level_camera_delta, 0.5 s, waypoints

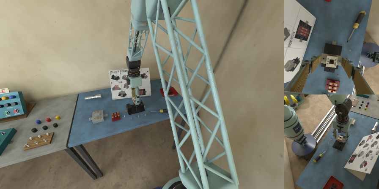R -57 601 708, 1 100 1, 36 0 -93, 91. Base. Head -20 38. Camera 725, 0 61 79, 100 0 0

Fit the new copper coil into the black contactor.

R492532496499506502490 B500500500 E497500
